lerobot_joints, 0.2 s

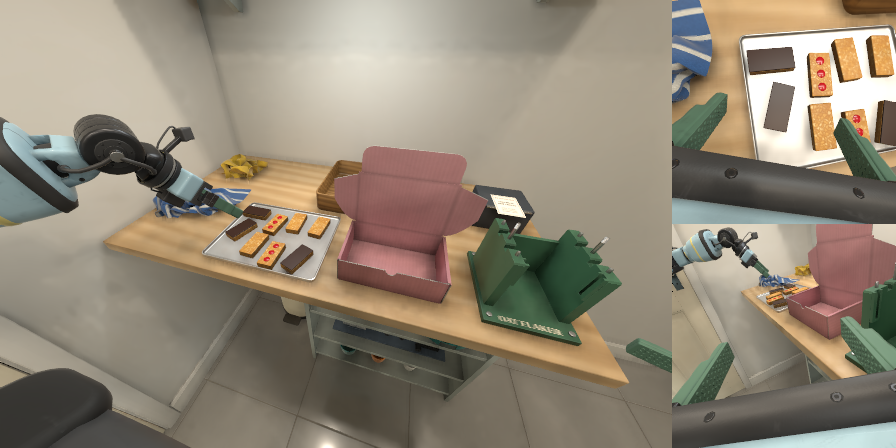R joints 9 46 34 140 123 -55 131, 362 -242 143, 41 91 -7, 91 -41 1, 110. L joints 141 79 -100 109 -91 61 12, 561 406 111, 54 -19 -82, -33 -94 0, 110. Torso joints 311. Base. Head 17 39. Camera 225 25 402, 74 22 -63, 29 -96 0
{"right_j1.pos": 9.0, "right_j2.pos": 46.2, "right_j3.pos": 33.8, "right_j4.pos": 140.4, "right_j5.pos": 123.1, "right_j6.pos": -54.7, "right_j7.pos": 130.9, "right_grip.pos": 100, "left_j1.pos": 141.2, "left_j2.pos": 79.0, "left_j3.pos": -100.4, "left_j4.pos": 109.2, "left_j5.pos": -91.4, "left_j6.pos": 61.3, "left_j7.pos": 12.4, "left_grip.pos": 100, "t1.pos": 311.2, "forward.pos": 0.0, "left.pos": 0.0, "turn_left.pos": 0.0, "pan.pos": 16.8, "tilt.pos": 39.3}

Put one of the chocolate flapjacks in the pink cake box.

{"right_j1.pos": 9.0, "right_j2.pos": 46.2, "right_j3.pos": 33.8, "right_j4.pos": 140.4, "right_j5.pos": 123.1, "right_j6.pos": -54.7, "right_j7.pos": 130.9, "right_grip.pos": 100, "left_j1.pos": 140.8, "left_j2.pos": 79.0, "left_j3.pos": -100.5, "left_j4.pos": 109.3, "left_j5.pos": -91.7, "left_j6.pos": 60.8, "left_j7.pos": 12.6, "left_grip.pos": 100, "t1.pos": 311.2, "forward.pos": 0.0, "left.pos": 0.0, "turn_left.pos": 0.0, "pan.pos": 16.8, "tilt.pos": 39.3}
